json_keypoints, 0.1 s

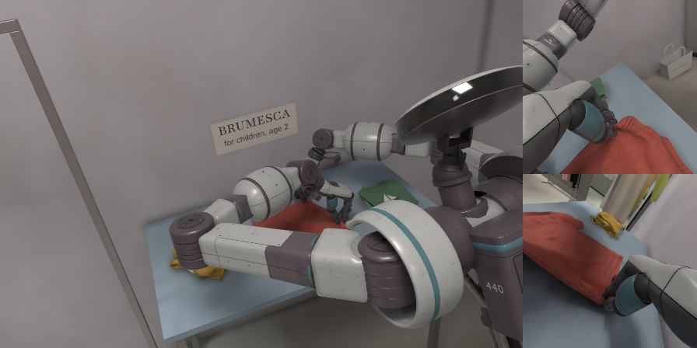R 848 -14 40, 0 1 -100, 11 99 1, 0, tips 19 49 154, 32 63 155, 5 63 154. L 598 -23 94, -1 -3 -100, 9 100 -3, 0, tips 22 -46 154, 31 -65 155, 6 -60 154. Base. Camera -385 609 1030, 80 -30 -53, -42 -90 -13
{"right": {"points": [847.9, -15.7, 159.7, 846.6, -24.1, 39.6, 848.8, -4.2, 39.8], "thumb": [19.5, 49.0, 153.6], "index": [31.7, 62.7, 155.0], "middle": [5.3, 63.1, 154.1]}, "left": {"points": [598.9, -20.2, 213.8, 599.0, -13.3, 93.6, 597.2, -33.2, 94.1], "thumb": [21.9, -45.8, 154.2], "index": [31.0, -64.6, 155.5], "middle": [6.3, -59.8, 154.3]}, "base": [0.0, 0.0, 0.000]}

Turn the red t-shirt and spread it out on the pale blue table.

{"right": {"points": [847.9, -15.4, 159.7, 846.6, -23.8, 39.5, 848.8, -3.9, 39.8], "thumb": [25.2, 83.6, 138.3], "index": [27.9, 38.8, 143.6], "middle": [6.5, 52.9, 148.8]}, "left": {"points": [599.7, -10.0, 212.7, 598.3, -14.1, 92.4, 596.5, -33.9, 94.7], "thumb": [25.5, -82.0, 138.0], "index": [28.1, -39.3, 143.5], "middle": [6.5, -49.9, 148.8]}, "base": [-0.1, 0.0, 0.000]}
